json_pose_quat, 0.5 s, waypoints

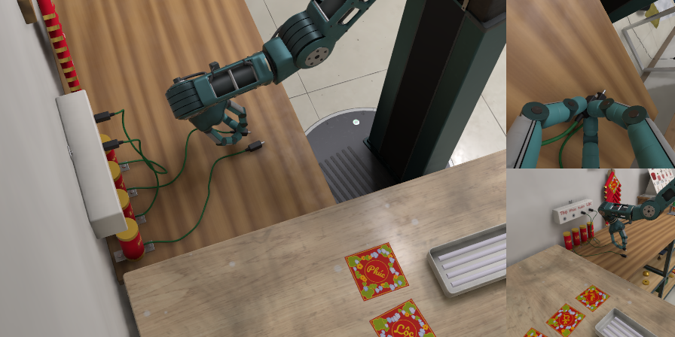R 444 -50 50, -52 28 -81, -5 93 36, 6, tips 0 -14 152, 4 2 149, -13 7 152. Base. Camera 886 696 1479, -26 -40 -88, -84 54 0
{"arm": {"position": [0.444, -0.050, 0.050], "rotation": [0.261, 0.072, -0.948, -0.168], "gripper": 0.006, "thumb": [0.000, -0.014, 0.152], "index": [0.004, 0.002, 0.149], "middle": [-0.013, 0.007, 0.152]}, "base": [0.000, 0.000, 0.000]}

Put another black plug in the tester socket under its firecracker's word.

{"arm": {"position": [0.500, -0.011, 0.067], "rotation": [0.109, -0.144, -0.929, -0.323], "gripper": 0.000, "thumb": [-0.001, 0.003, 0.142], "index": [-0.004, -0.003, 0.144], "middle": [0.007, -0.009, 0.137]}, "base": [0.001, 0.000, 0.000]}
